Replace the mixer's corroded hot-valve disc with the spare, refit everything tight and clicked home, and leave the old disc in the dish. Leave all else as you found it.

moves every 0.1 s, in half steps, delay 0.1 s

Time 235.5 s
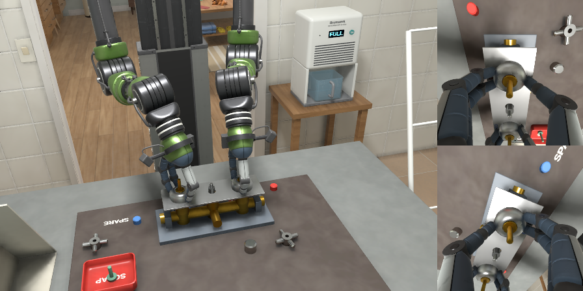C530 R474642442500600500437500578042t500469645i512529647m488528646e424603532 L510642450500600501512501401042t500530645i512470646m488472646e516602552

R498498504500416502500t500497500i500503500m500503500 L502498502498414500500t500503500i500497500m500497500
R500498502500384500500t500497500i500504500m500504500 L500498500498384500500t500504500i500496500m500496500
R500498500500374500500t500497500 L500498500498372500500t500503500i500496500m500497500
R500498500500370498500 L498498500500370500500t500502500
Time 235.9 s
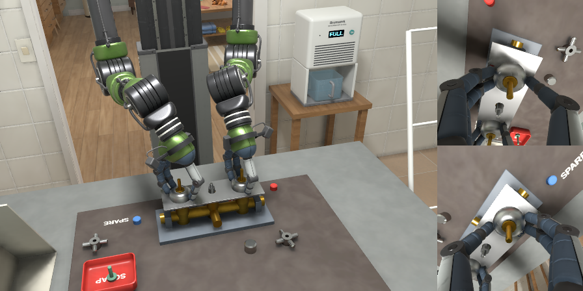C530 R474642443499600500412499547049t500465645i512532647m488531646e424602529 L510642450500600500550500413049t500534645i512467646m488468646e515602549

R500498500502370500500i500502500m500503500 L500498500500370500500t500501500
R500498500502370500500i500502500 L500498500500370498500
R500496502502378500500t500504500i500496500m500496500 L500498502500376498500t500496500i500504500m500504500
R502496502502408500500t500505500 L500498502500406498500i500505500
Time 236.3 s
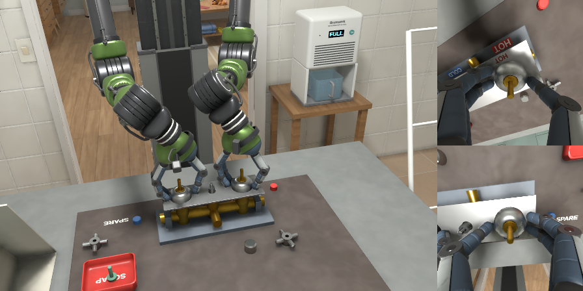C530 R473642443499600499404499471053t500464645i512534646m488534646e426598518 L510642450499600499597501475053t500535645i512465646m488467646e511597539

R502496502502444500500i500495500 L500498504502444500500t500496500m500504500
Rt500505500i500495500m500496500 L500498504502476500500t500501500i500504500m500504500
Rt500505500i500499500m500501500 L500498504i500504500
Rt500504499i500496499m500497499 Lt500498500i500501500m500501500
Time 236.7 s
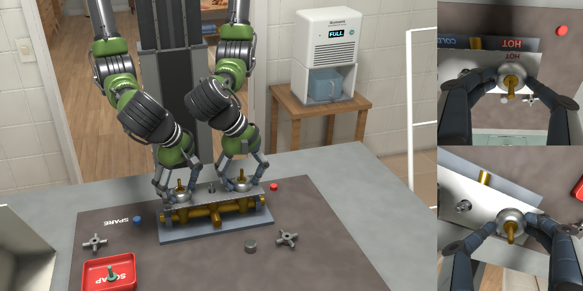C530 R474642442500600499425499433045t500468645i512530647m488530646e429594512 L510642450500600499598500518046t500533645i512470646m488471646e510593532

R500498504500500500500t500509498i500492498m500492499 Lt500492499i500504499m500504499
Rt500512496i500488497m500488497 Lt500486497i500507498m500508498
R500498502500506500500t500514496i500487497m500487497 L500498502500506500500t500483496i500511497m500511497
R500498502500544500500t500518494i500484496m500485496 L500498502500544500500t500481495i500514497m500514497
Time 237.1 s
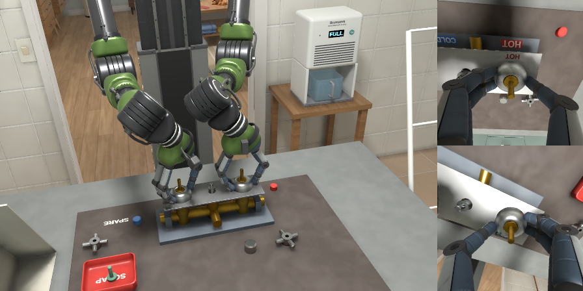C530 R474642443500600499426499433042t500471645i512530646m488529646e429594512 L510642450500600500598500518042t500531645i512472646m488473646e510593532

R500498502498586500500i500484496 L498498502500586500500t500481495
R500498502498616500500t500519494i500483496m500484496 L498498504500616500500t500480494i500516496m500515496
R500498502498626498500 L500498504498628500500
R500498502498628498500 L500498502498630500500
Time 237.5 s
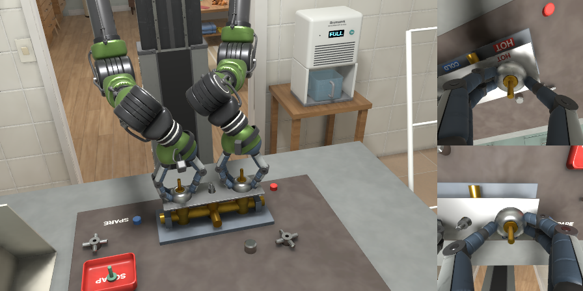C530 R474642443498600499402498478041t500471645i512529646m488528646e426597518 L510642450500600500595501468040t500530645i512472646m488474646e511597538

R498498502498630498500 L500498502498632500500
R498498502498630498500 L502498502498632500500
R498496500496624498500t500520494m500488497 L502498502498626500500
R496496496496594498500 L504498502496594498500
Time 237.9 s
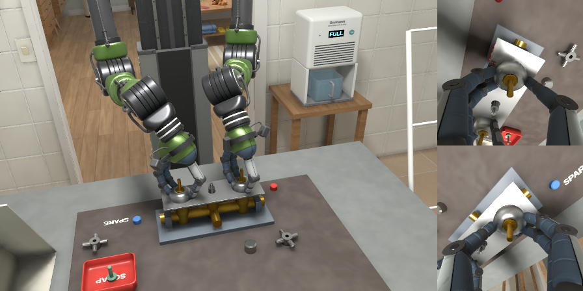C530 R474642443499600501415499553040t500470645i512529646m488525645e424602528 L509642450499600501543501410041t500530645i512470646m488475646e514601549

R494496496496558500500 L508498502496558498500
R492498496498530502500 L512498502498528498500
hold
hold
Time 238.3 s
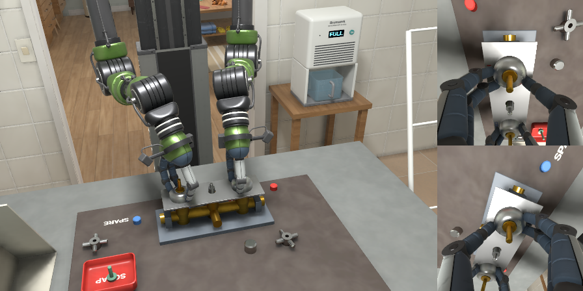C530 R474641443501600500436501577042t500469645i512528647m488527646e424603532 L508642450500600500512500401038t500527644i512468646m488477646e516603552

hold
Rt500517496i500488497m500490498
Rt500506499i500496499m500496499
Rt500499500i500501500m500501500
Rt500498500i500502500m500502500
R500500502500500502500t500497500i500503500m500503500
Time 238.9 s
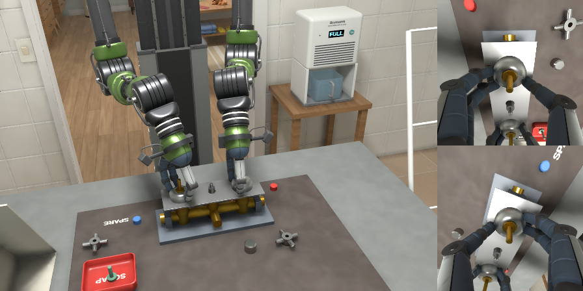C530 R473641442501600499438501579043t500468645i512529647m488528646e424603532 L508642450500600500511500401037t500527644i512468646m488477646e516602552

Rt500496500i500505500m500504500
Ri500504500
Rt500498500i500504500m500504500
R506498504500492500500t500500501
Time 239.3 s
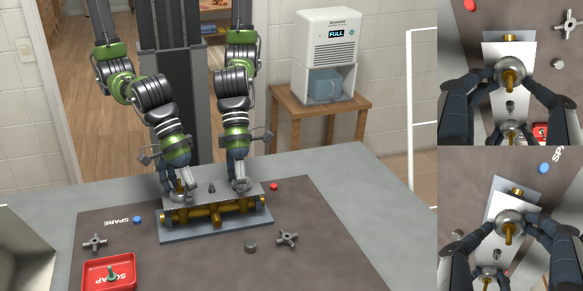C530 R473641442500600499438501579051t500464645i512533647m488532646e424603532 L508642450500600500511500401037t500527644i512468646m488477646e516603552

R504498504500456502500
R504500504500414502500m500502500
R504500502500386502500
R506498502500374500500
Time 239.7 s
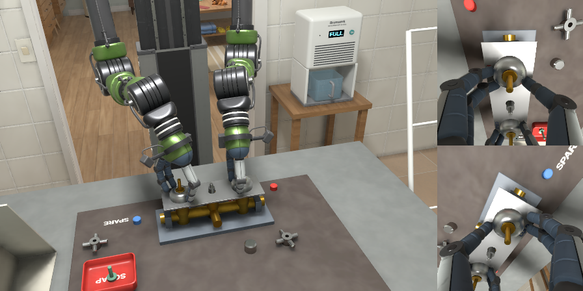C530 R473641443499600499422500563054t500463646i512535647m488534646e424602531 L508642450500600500511500401037t500527644i512468646m488477646e516603552

R506496500500372500500t500501499
R504496500502370500500
R504498500502370500500
R504498502502376500500i500496500m500496500
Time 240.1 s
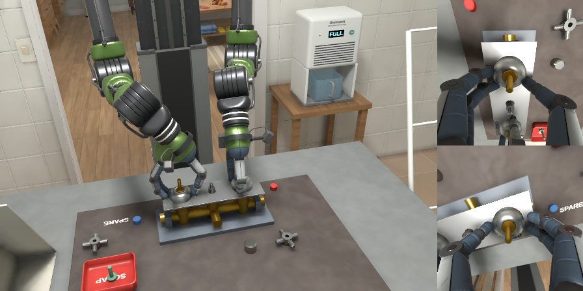C530 R473642443499600499400499490054t500463645i512535647m488535646e425599521 L508642450500600500511500401037t500527644i512468646m488477646e516603552

R506496502502408500500i500495500
R506496502502446500500i500495500m500495500
R504498502502476500500i500495500m500496501
R504498504502498500500i500495500m500496501
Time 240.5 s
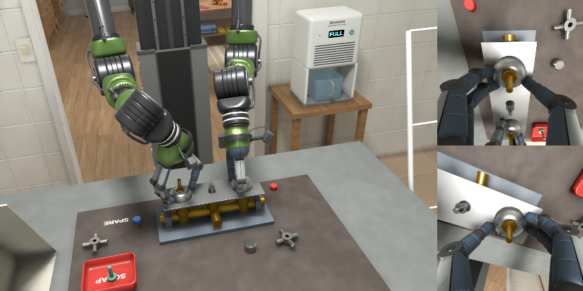C530 R473641442500600499423499436050t500464645i512531647m488532646e429594512 L508642450500600500511500401037t500527644i512467646m488477646e516603552

R504498502500542502500i500499500m500501500
R504498502500584502500t500506500i500496499m500497499
R504500504500614500500t500513498i500491498m500492498
R504500504498624498500t500520495i500485496m500486496
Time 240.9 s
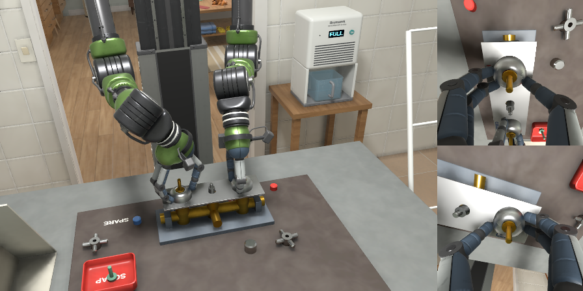C530 R473641442499600500413499451047t500465645i512529647m488530647e428596514 L508642450500600500511500401037t500527644i512467646m488477646e516603552

R504498502498628498500t500519494i500486496m500487496
R504498500496622500500t500522494i500483496m500487497
R504498498498594498500m500488497
R506498506498556498500t500521495i500485496m500485497
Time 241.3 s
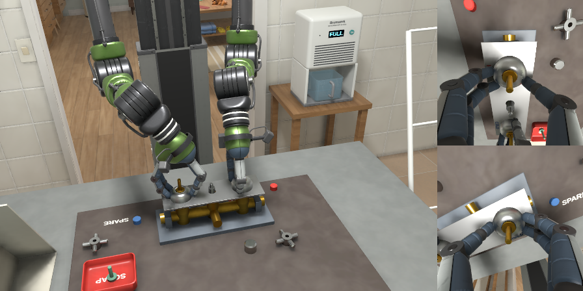C530 R473642442499600500403499523041t500468644i512526646m488527646e424601525 L508642450500600500511500401037t500527644i512467646m488477646e516603552

R506498510498528500500i500486496m500482495
hold
hold
R502498502500502500500i500484495m500486496
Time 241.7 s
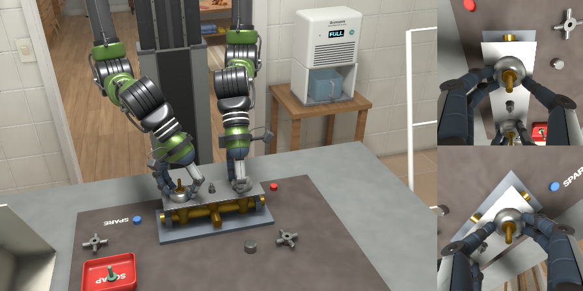C530 R473642443500600499411500546041t500468645i512526647m488526646e424602529 L508642450500600499511500401037t500526644i512467646m488477646e516603552

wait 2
Rt500516496i500488497m500489497
Rt500505499i500496499m500496499
Rt500499500i500501500m500501500
Rt500498500i500502500m500502500
Rt500497500i500503500m500503500
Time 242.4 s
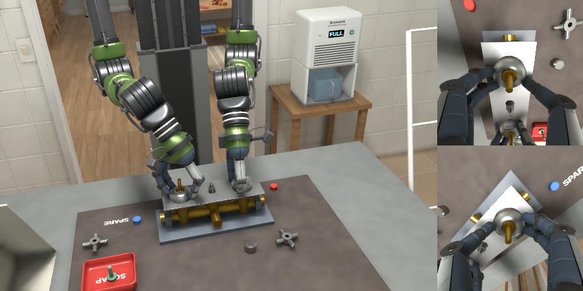C530 R473641443500600499411500546045t500465645i512527647m488527646e424602529 L508642450500600500511500401037t500526644i512467646m488477646e516603552

Rt500497500i500504500m500504500
Rt500496500i500507500m500507500
hold
Rt500499501
Rt500502501
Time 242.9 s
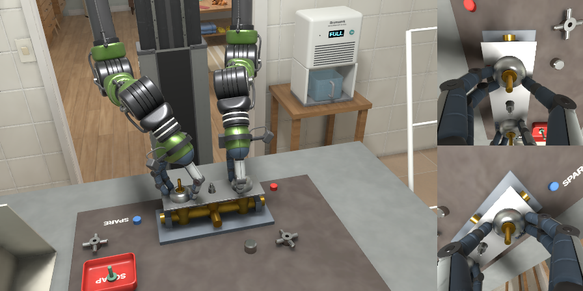C530 R473641442500600499412500547054t500462645i512533647m488533646e424602529 L508642450500600500511500401037t500526644i512467646m488477646e516603552

R506498502500492502500
R504498504500458502500i500501500
R504498504500416502500
R504498502500388500500
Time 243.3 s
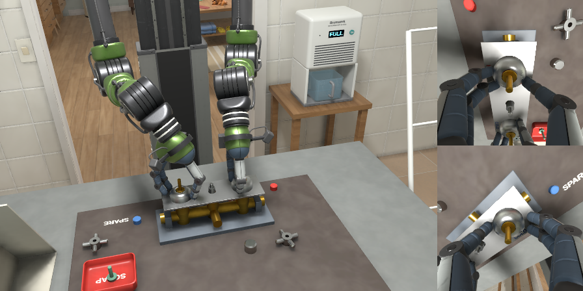C530 R473641443499600499408500540054t500463646i512535647m488535646e424602528 L508642450500600500511500401037t500526644i512467646m488477646e516603552

R506498500500376500500
R504498500502374500500
R504498502502380500500i500496500m500496501
R506496502502410500500i500495500
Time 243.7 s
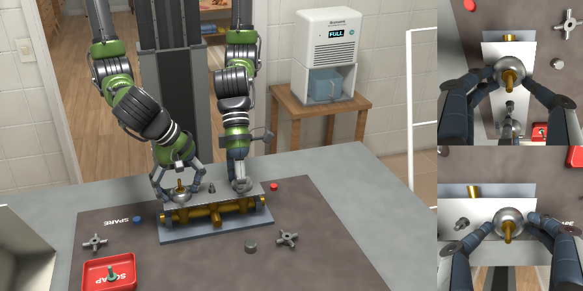C530 R473642442499600499408499461054t500463646i512535647m488535646e426598518 L508642450500600500511500401037t500526644i512467646m488477646e516603552

R506496504502446500500i500495500m500495500
R506496504502476500500i500495500m500495500
R504498502500498500500t500502500i500499500m500499500
R504498502500542502500t500507499i500496499m500496499
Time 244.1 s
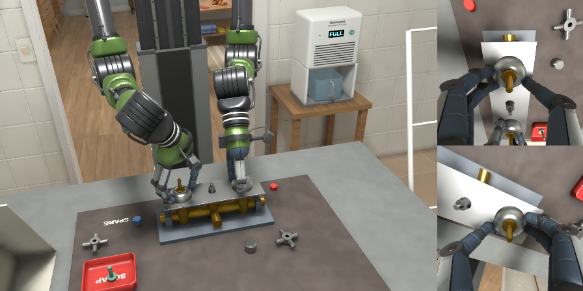C530 R473642443500600500425500433050t500463646i512531647m488530647e429594512 L508642450500600500511500401037t500526644i512467646m488477646e516603552

R504500502500584502500t500514497i500490498m500491498
R504500504500614500500t500521494i500484496m500485496
R504498504498624498500t500520494i500484496m500485496
R504496500496626498500t500521494i500484496m500486496
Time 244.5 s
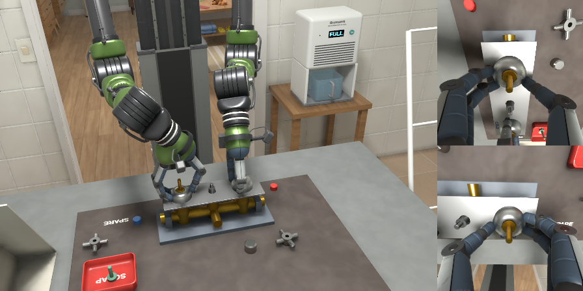C530 R473642443499600500403499476040t500469645i512527646m488524646e427597517 L508642450500600499511500401037t500527644i512467646m488477646e516603552

R502496496496622500500m500488497
R502496492496594500500i500481495
R499496484496560500500i500483495m500492498
Ri500484496m500489497
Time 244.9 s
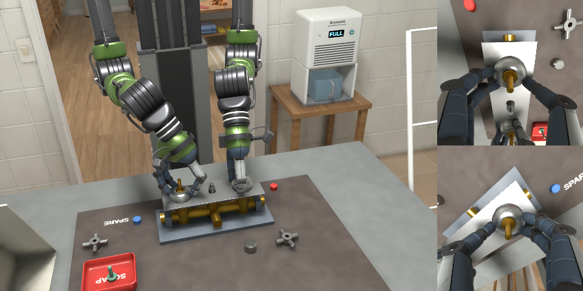C530 R474642444500600501408499539038t500469644i512527647m488522645e424602527 L508642450499600499511499401037t500527644i512468646m488478646e516602552

R498498494496512500500
hold
hold
hold
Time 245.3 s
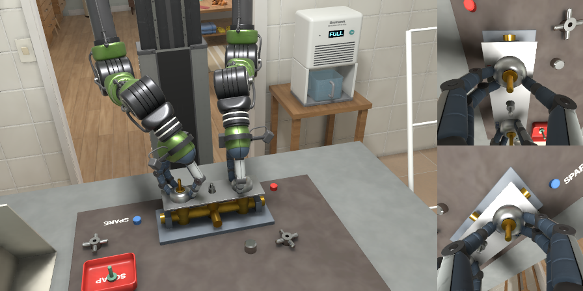C530 R474642444500600500411500546039t500469645i512527647m488523645e424602529 L508642450500600499511499401037t500527644i512468647m488478646e516602552

R498498494498542502500t500520495i500485496m500486496
R498498494498576502500
R498498496498578502500
R496498496498554500500
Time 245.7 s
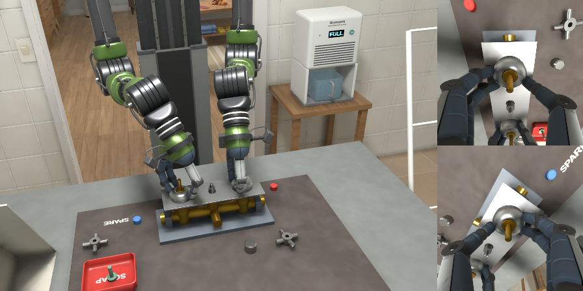C530 R474641443500600500426500567041t500468645i512527647m488524646e424602530 L508642450500600499511500401037t500527644i512468646m488478646e516602552

hold
Ri500486496m500482494
hold
hold
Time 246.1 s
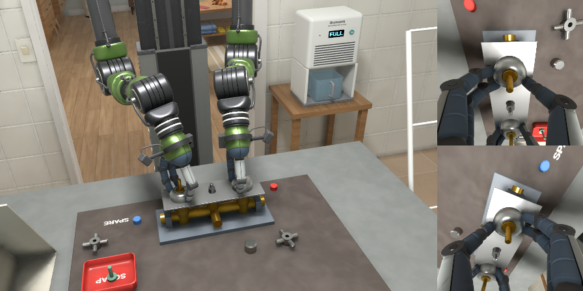C530 R474641443501600500438501578041t500467645i512527647m488526646e424603532 L508642450500600500511500401037t500527644i512468646m488478646e516602552

R502500500t500511498i500493499m500491498
R502500500498494502500t500499500i500500501m500499500
R502500500500458504500t500498500i500501500m500501500
R502500500500416504500t500497500i500502500m500502500
R504500500500386502500t500497500i500504499m500504500 L516498503500502500500
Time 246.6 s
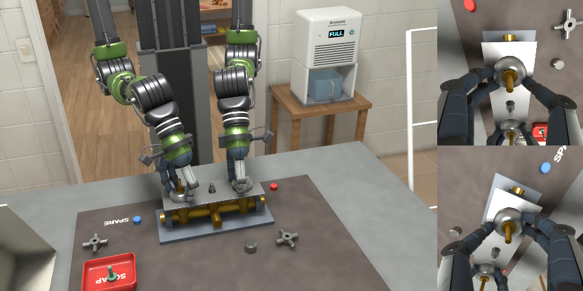C530 R473641443500600500432500574045t500465645i512528647m488527647e424603531 L508642450500600500511500401037t500527644i512468646m488478646e516602552

R504498502500374500500t500497500i500508500m500508500
R504496502500370500500t500497500
R504496502500370500500t500500501
R506498502502370500500t500502500
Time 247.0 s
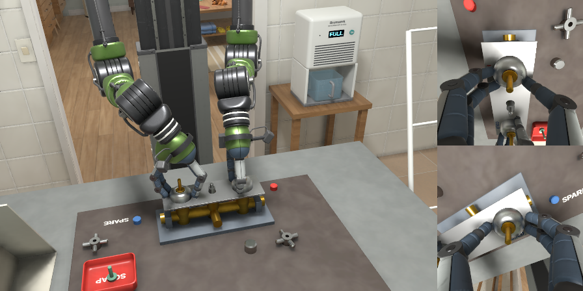C530 R473642442499600499401499510054t500462645i512534647m488533647e425600524 L508642450499600500511500401037t500527644i512468646m488478646e516603552

R506498502502378500500t500504500i500495500m500495500
R506496502502408500500t500507500m500495500
R504496502502444500500t500505500m500495500
Rt500505500i500494500m500495500
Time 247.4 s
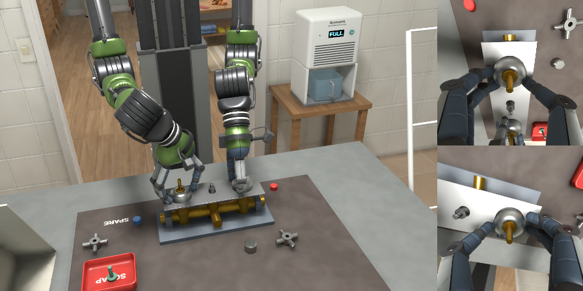C530 R473642442500600498419499441050t500465646i512532647m488532647e428595513 L508642450499600500511500401037t500527644i512468646m488478646e516603552

R502498504502500500500t500504499i500497499m500498499
R502498502500542500500t500512497i500491498m500492498
R502498502500584500500t500519494i500486496m500487496
R504498504500612500500t500521493i500484495m500485496
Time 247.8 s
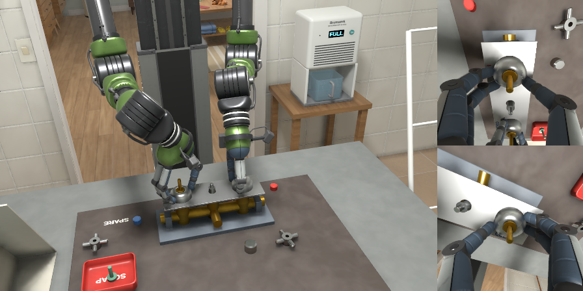C530 R473642442500600499424500435045t500468646i512530647m488529646e429594512 L508642450499600500511500401037t500527644i512468646m488478646e516603552

R502498506500624500500t500521494i500484496m500484496
R504498498498628500500m500488497
R504498494496626500500m500490498
R502498492496596498500i500482495
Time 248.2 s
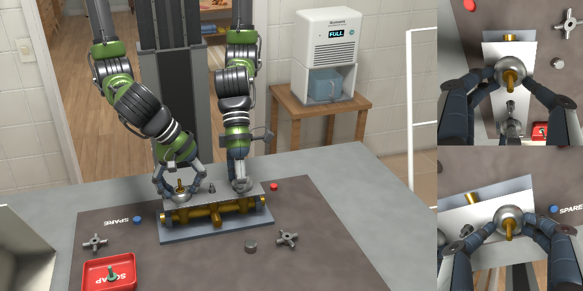C530 R474642444499600501400499503041t500469645i512529647m488525645e425600523 L508642450499600499510499401037t500527644i512468647m488478646e516603552

R498496488496560498500t500521494i500483496m500491498
R498498494496528500500i500485496m500488497
hold
hold
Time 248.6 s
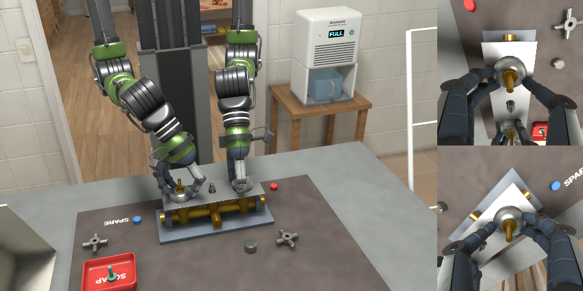C530 R474642443500600501410500543039t500470645i512528647m488525646e424602528 L508642450499600499510500401037t500527644i512468646m488478646e516602552

R500498496498506500500
hold
hold
R500498500498502500500m500486496 L508500500
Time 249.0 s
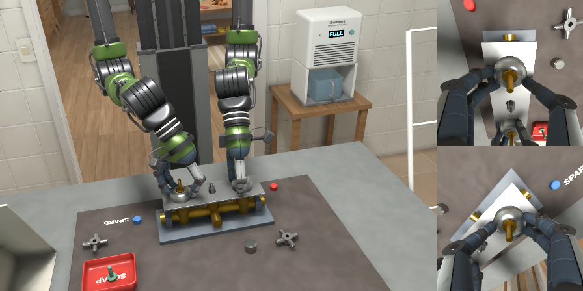C530 R474642443500600500411500546039t500470645i512528647m488525646e424602529 L508642450499600499510499401037t500527644i512468647m488478646e516603552

R500498504498500502500t500515496i500489497m500489497 L500500500500500500500t500487496i500514497m500508497
Rt500505499i500496499m500496499 L498500500t500496499i500505499m500503499
Rt500499500i500501500m500501500 Lt500501500i500499500m500499500
Rt500498500i500502500m500502500 Lt500503500i500498500m500497500
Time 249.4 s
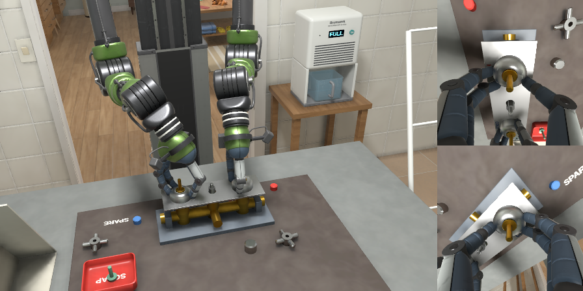C530 R474642443499600499411500545040t500469645i512528647m488525646e424602529 L508642450499600500511500401037t500527644i512467646m488478645e516602552

Rt500497500i500503500m500503500 Lt500504500i500498500m500497500
Rt500496500i500504500m500504500 Lt500505500i500497500m500496500
Rt500492500i500507500m500510500 Lt500507501i500494500m500487500
Rt500494501 Lt500507501i500493500m500485500
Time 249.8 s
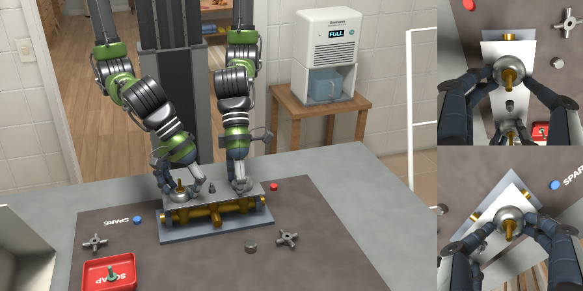C530 R474642443499600499411500545046t500466645i512531647m488528646e424602529 L508642449499600499510499401044t500531644i512464646m488474646e516602552

Rt500498501m500507501 Lt500505501i500493500m500489500
Lt500503501m500496501
R500496502t500498500i500504500m500505501 L500496504t500505501i500492500m500497501
R500480502m500504500 L500482504
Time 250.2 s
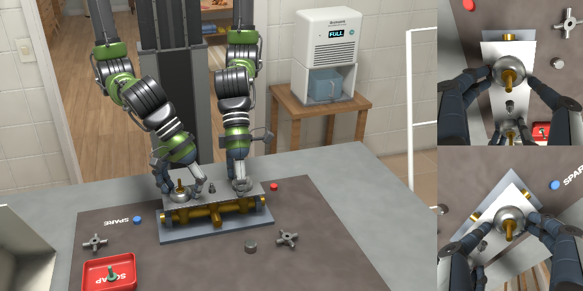C530 R474642443499600499411500546058t500461646i512537647m488537647e424602529 L508642449499600500510500401060t500537645i512459646m488462646e516602552

R500462502 L500462502i500497500
R494452500500496500500 L506438494500498500500i500504500
R482454497500492500500 L515426485500496500500i500506500
R459470486500484502500 L529428473502492500500
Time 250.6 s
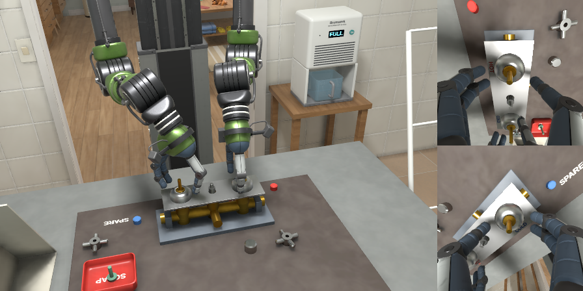C530 R474637443499600499411500545064t500459646i512540647m488540647e424602528 L508637449499600499511500401067t500541646i512454646m488460647e516602551

R435488477500474504500 L540444462504488502500
R413510468500464504500 L548470454504486502500
R399528464502458504500 L552500448506484500500
R395546464502458506500 L556538446506484500500
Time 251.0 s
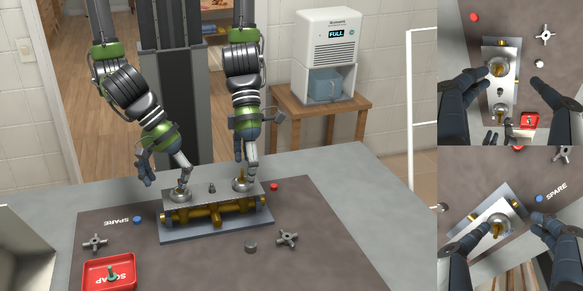C530 R466633440498600499406499535064t500459645i512540647m488541647e422601525 L513627444498600501516501401065t500541646i512459646m488460647e517599542

R395556464502458506500 L558568442506482500500
R399560464500458506500 L560588442504482500500
R401562466502460506500 L560594442504482500500
R405560466502462506500 L558594444504484500500
